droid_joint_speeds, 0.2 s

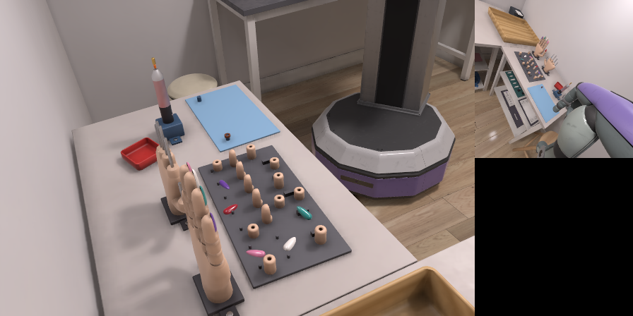R joints 3 117 50 -3 -81 4, 633 -25 1169, -1 0 -100, 99 -13 -1, 32, tips 15 13 122, 15 84 123, 6 36 87, -9 32 78, -19 32 71. Torso joints 630. Base. Camera 1608 375 1312, -63 -47 -61, -53 84 -11

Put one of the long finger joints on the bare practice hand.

[0.36, -0.24, -0.030, 0.08, 0.26, -0.14, 0.74, 0.000, 0.011, 0.000, 0.000, -0.036, 0.001, 0.000, 0.000, 0.000, 0.000, 0.000, 0.000, 0.000, 0.000, 0.000, 0.000, 0.000, 0.000, 0.00]
